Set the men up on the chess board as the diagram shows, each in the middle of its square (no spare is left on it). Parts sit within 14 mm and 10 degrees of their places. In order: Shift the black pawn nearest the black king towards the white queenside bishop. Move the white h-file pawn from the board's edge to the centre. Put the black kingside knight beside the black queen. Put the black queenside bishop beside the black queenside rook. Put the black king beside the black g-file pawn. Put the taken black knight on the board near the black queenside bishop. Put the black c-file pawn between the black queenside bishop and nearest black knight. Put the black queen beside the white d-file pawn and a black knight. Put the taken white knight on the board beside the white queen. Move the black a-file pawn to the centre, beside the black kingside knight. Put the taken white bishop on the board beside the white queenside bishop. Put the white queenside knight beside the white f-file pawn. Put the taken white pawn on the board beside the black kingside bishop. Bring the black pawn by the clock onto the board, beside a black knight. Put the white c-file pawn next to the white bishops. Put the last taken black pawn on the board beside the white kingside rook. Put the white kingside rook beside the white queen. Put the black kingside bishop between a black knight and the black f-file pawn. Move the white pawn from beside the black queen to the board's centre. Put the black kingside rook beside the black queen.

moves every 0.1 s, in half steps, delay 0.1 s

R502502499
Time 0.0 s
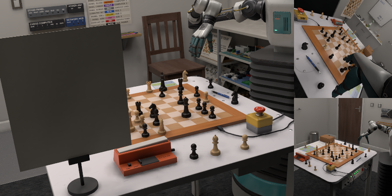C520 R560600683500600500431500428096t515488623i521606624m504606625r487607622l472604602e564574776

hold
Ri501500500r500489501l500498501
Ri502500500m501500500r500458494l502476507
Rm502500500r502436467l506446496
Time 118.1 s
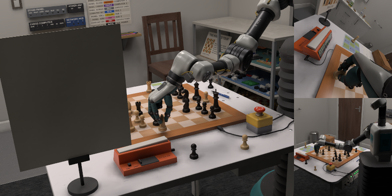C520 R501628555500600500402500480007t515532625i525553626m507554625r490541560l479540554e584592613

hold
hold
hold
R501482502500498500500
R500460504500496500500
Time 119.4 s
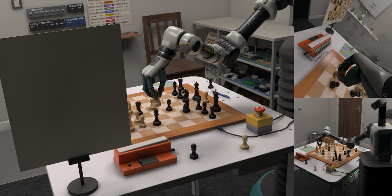C520 R496609568500600500414500448007t515532625i525553626m506554625r490542559l478540554e571588634

R487502548500464500500i498494498
R486504546499466498500t502511497r500500499
R488514545497466499500m500497498r500501498l500500499
R488528545498466501500i498493498
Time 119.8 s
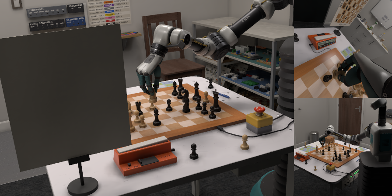C520 R493609577500600501429501430007t515532625i525553626m506553625r490542558l478541553e567585646

R488550545500468500500l500501499
R490570540500472500500
R493576527500480500500t502509498m500497499
R496572515500490500500t502510497i497493497
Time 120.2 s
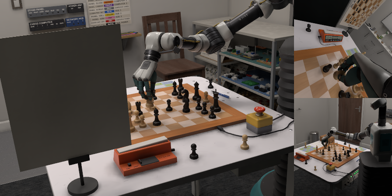C520 R490619586500600500448500415007t515532625i525553626m506554625r490543557l478542552e565581656

R501556506500496500500
R503536503t502511497r500500499
R503522501l501500499
R502514499
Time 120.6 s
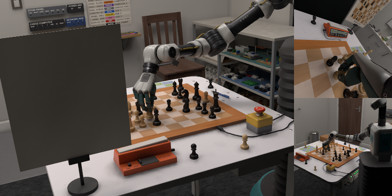C520 R490632588500600500452500412007t515532625i524554626m506553625r490543556l478542551e567584654

hold
R503502501t502509498
Rt502508498i499494498m500498499r500500501l500499501
Rr500500502
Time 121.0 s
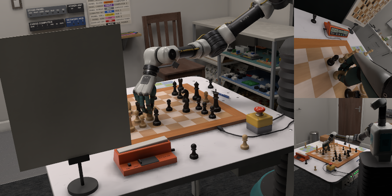C520 R490633588500600500452500412007t515532625i524554626m506553625r490543556l478542551e567585654

Rt501506499i499496499r500500501
R503504501t500502500i499498500m500499500
Rt500499500i499501500m500501500r500500499l500501499
Rt500497500i500504500m500503500
R502504499t500495500i500505500m500506500r500500499
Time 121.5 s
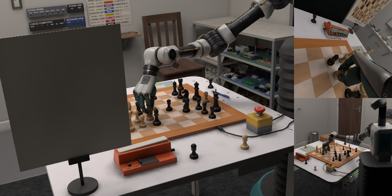C520 R490633589500600500452500412009t515530625i524555627m506554625r490543557l478542551e567585654

Rt500485499i501520498m500518499r500498503l500500502
Rt500490499i499516498m500517500r500497504l501498505
Rt500496499i499512499m500512500r500498506l501498506
R502498499i499503500l501499503
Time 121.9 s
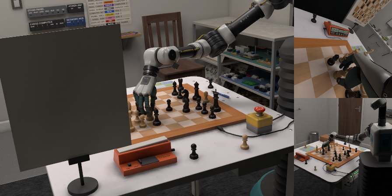C520 R490633588500600500452500412035t515520624i524569625m506569625r490541559l478541553e567585653

R503484501t500498500i500504500m500504500r500500503l500500502
R503464501m500504500r500500502l500500502
R504442498498498501500i500503500r500500502
R511430491498494501500r500500502
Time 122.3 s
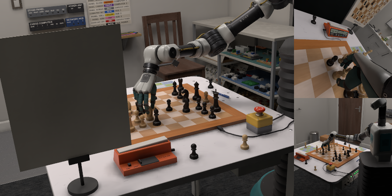C520 R490630589500600500452500412042t515519624i524575625m506575625r490540563l478540557e566584655

R538438472500484500500r500500502l501500501
R563454450500472500500r500500502
R578472436500466500500
R582486434500464500500l500499501
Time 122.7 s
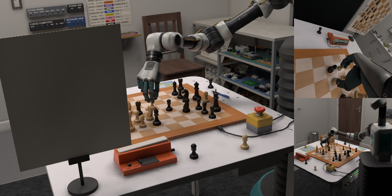C520 R497617582499600500463499407044t515517624i523576625m506576625r490540565l479540559e565581657

R584496433501464497500
R583498432499464498500
R583500432500464500500
R584500433500464500500
